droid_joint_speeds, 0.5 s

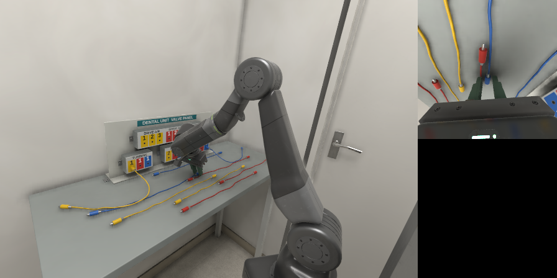R joints -43 37 90 -30 56 105, 528 231 868, 30 -30 -91, 70 71 0, 22. Torso joints 345. Base. Camera -254 387 1298, 92 -23 -31, -22 -97 8

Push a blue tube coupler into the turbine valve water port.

[0.00, 0.00, 0.00, 0.00, 0.00, 0.00, 1.00, 0.000, 0.000, 0.000, 0.000]
